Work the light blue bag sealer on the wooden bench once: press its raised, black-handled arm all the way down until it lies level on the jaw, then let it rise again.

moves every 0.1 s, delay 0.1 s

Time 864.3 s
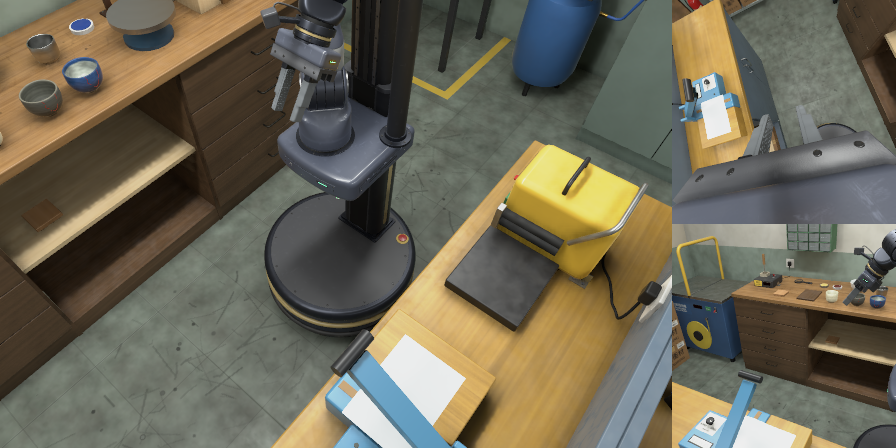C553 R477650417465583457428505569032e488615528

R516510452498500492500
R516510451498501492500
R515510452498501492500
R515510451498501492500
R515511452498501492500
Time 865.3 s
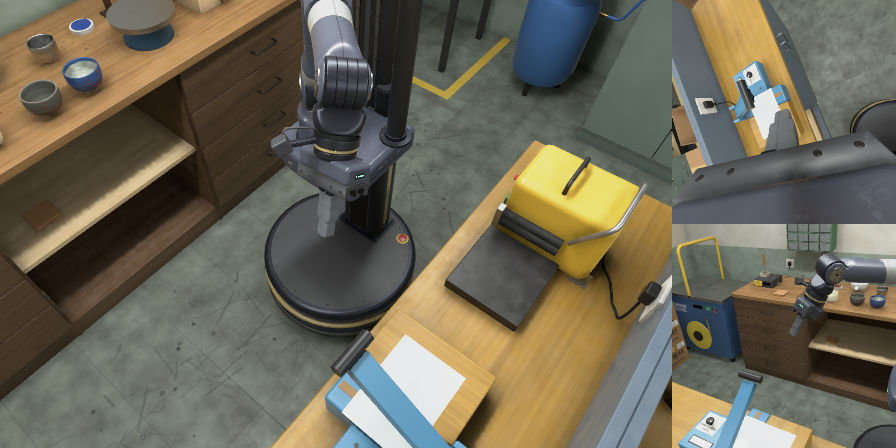C553 R496664359490588453436531571000e494621472

R515516454498500492500
R515518454498501492500
R514517458498501493500
R512516463498501494500
R510512472498501495500
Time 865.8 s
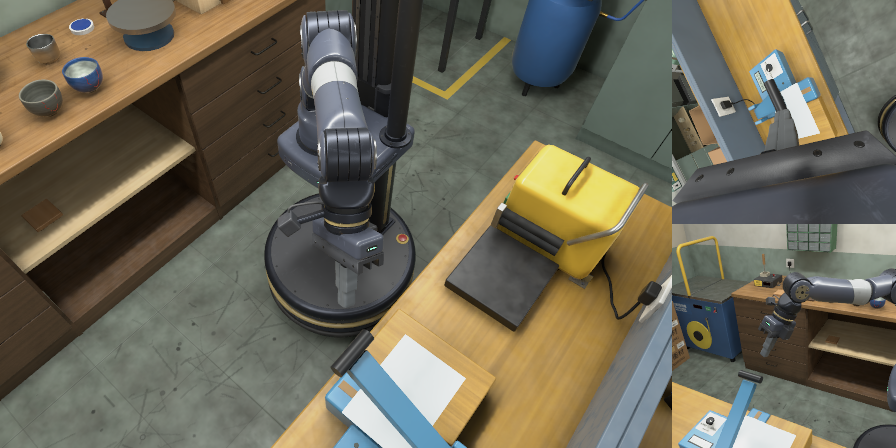C553 R503673337500587451441540571000e495633452

R507509481499500496500
R504504490
R501501497499500499500
hold
hold
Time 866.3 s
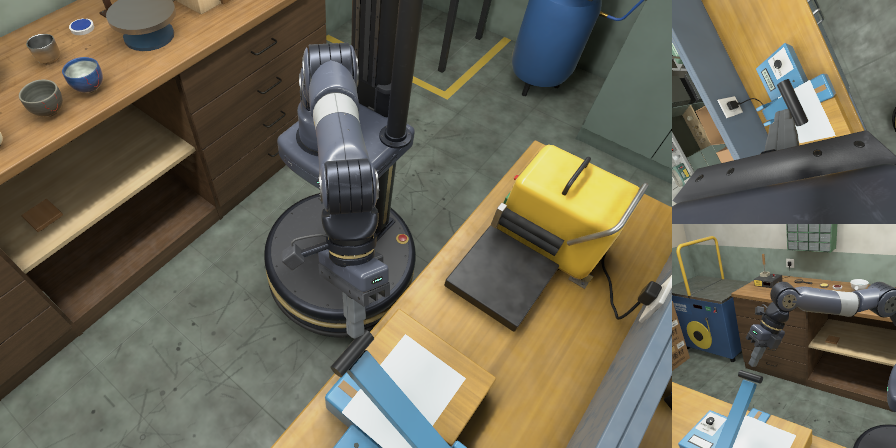C553 R505677329504586450444544570000e496643442

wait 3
R500498502
hold
R500498502
hold
hold
R500504497
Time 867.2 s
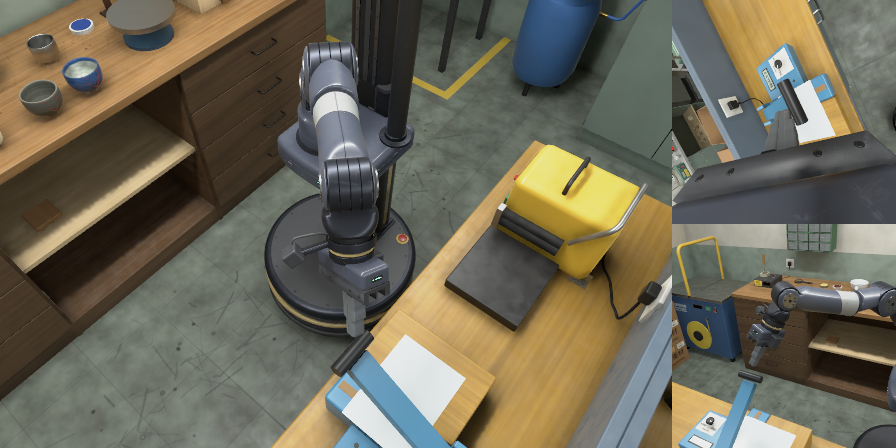C553 R506677329504586450444544570000e496642442

R501510493
R501515492501500500500
R501517494
R498517499501501500500
R495516505501501500500
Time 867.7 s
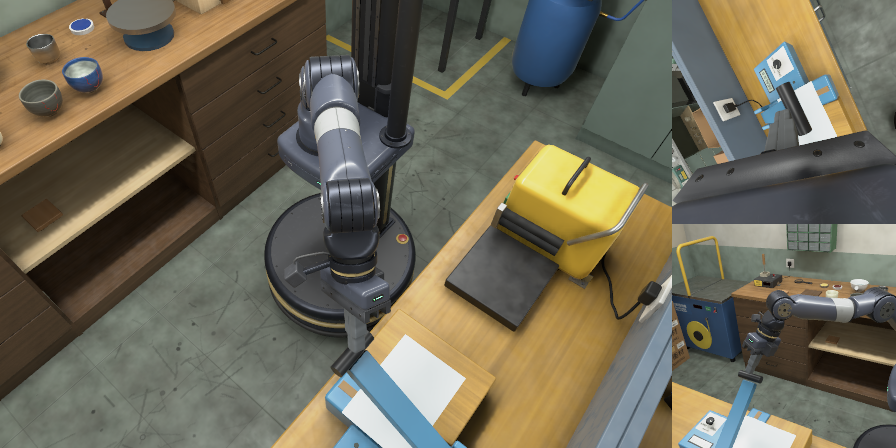C553 R506685326504587451444543571000e496647438

R490520510503502501500
R485530514505502501500
R484534515506502501500
R484537514506502501500
R485540513506502501500
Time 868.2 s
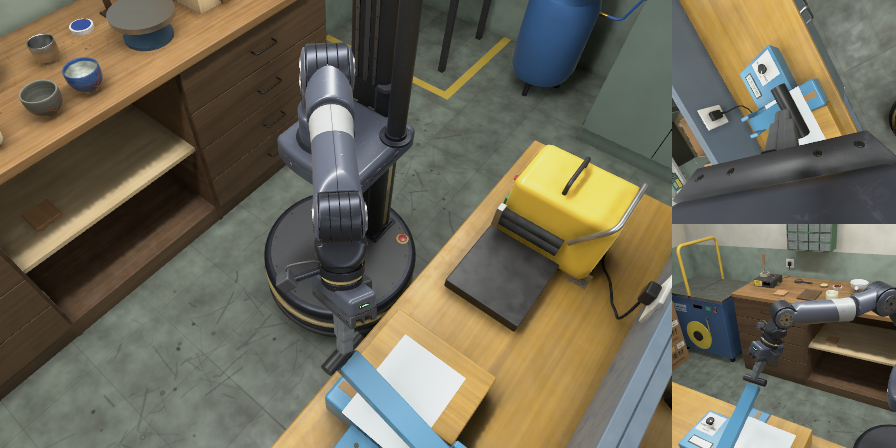C553 R501695330503589454446540574000e494643442

R487541512507502501500
R489543511507501501500
R490544509507501500500
R492543507506501500500
R494540506506501501500
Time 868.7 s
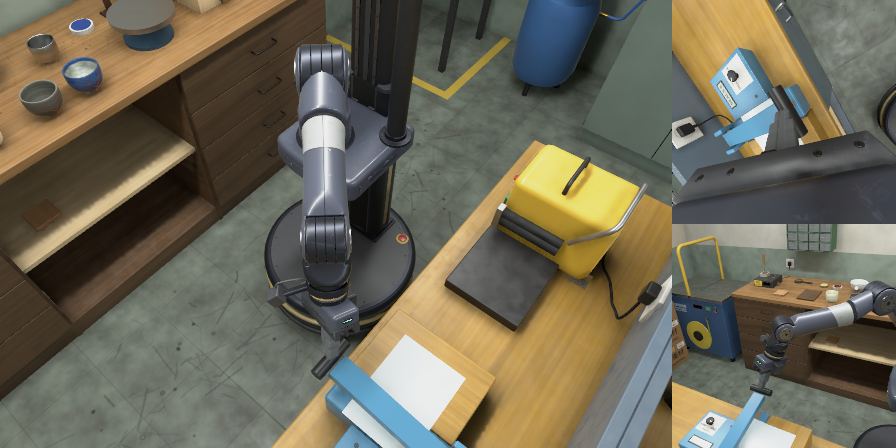C553 R495712334502592461448534578000e492643441

R496535504
R498530503504500501500
R499523502
R500520501
R500517501
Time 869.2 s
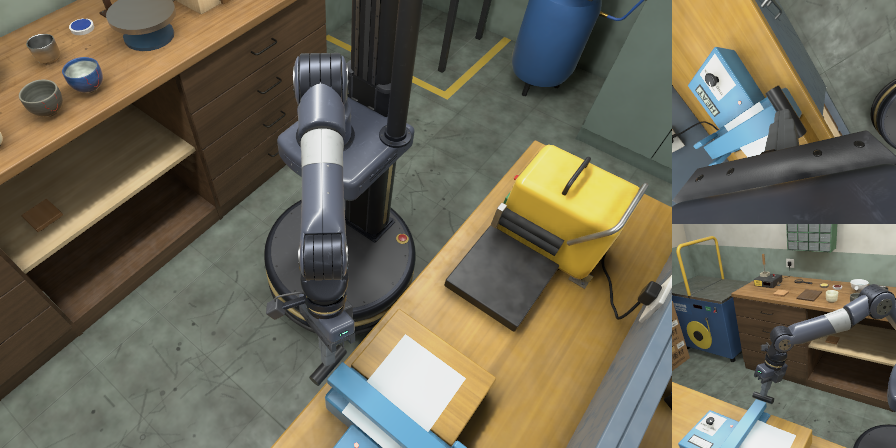C553 R494721335501593464448531580000e491646439

R500517501
R500518501
R501518501
R501517500
R501517500
